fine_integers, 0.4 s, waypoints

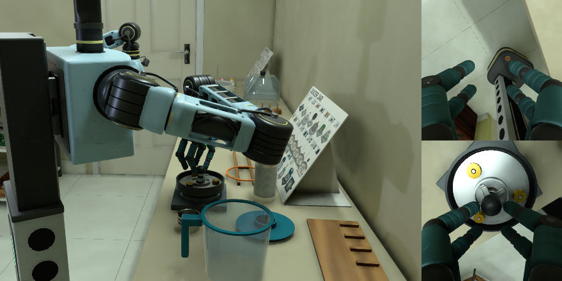R 313 -41 101, -2 4 -100, -94 -34 0, 28, tips 18 -22 131, 19 22 131, -19 21 131, -19 -21 131. L 289 392 215, 0 0 -100, 47 -88 0, 42, tips 18 29 131, 19 -29 131, -19 -29 131, -19 29 131. Base. Camera -199 -992 521, 48 82 -31, 87 -50 2
31337,-4099,10111,-25506,17927,615,2812,1816,-2215,13097,1857,2217,13070,-1857,2062,13059,-1857,-2085,13066,28900,39214,21506,30424,7655,30,4187,1836,2907,13112,1857,-2899,13132,-1857,-2938,13094,-1857,2904,13130,0,0,0

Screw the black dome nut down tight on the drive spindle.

30517,-4720,10176,-29610,10017,740,655,1877,-1614,12923,1857,1222,12817,-1857,1071,12855,-1857,-1103,12867,28886,39213,21504,30422,7654,30,4255,1842,2908,13124,1857,-2916,13149,-1857,-3003,13129,-1857,2900,13134,16,-7,1
